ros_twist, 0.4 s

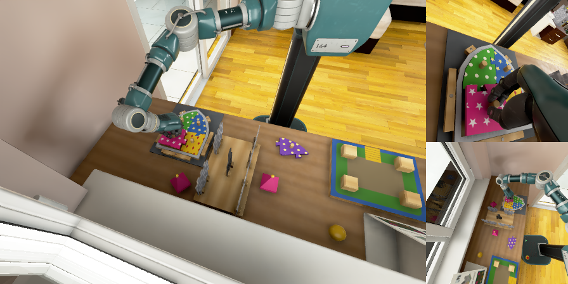R 392 -534 57, 0 0 -100, -75 67 0, 5, tips 15 35 124, 24 54 125, 6 57 125, -10 43 56, -22 42 51. Base. Camera 802 -299 669, -53 -11 -84, -12 99 -5

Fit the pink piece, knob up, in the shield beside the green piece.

twist: {linear: {x: 0.003, y: -0.005, z: -0.016}, angular: {x: 0.04, y: 0.05, z: 0.08}}
gripper: {position: 0.000}
thumb: {thumb_x: 0.000, thumb_y: 0.000, thumb_z: 0.000}
index: {index_x: 0.000, index_y: 0.000, index_z: 0.000}
middle: {middle_x: 0.000, middle_y: 0.000, middle_z: 0.000}
ring: {ring_x: 0.000, ring_y: 0.000, ring_z: 0.000}
little: {little_x: 0.000, little_y: 0.000, little_z: 0.000}
cmd_vel: {linear: {x: 0.000, y: 0.000}, angular: {z: 0.000}}
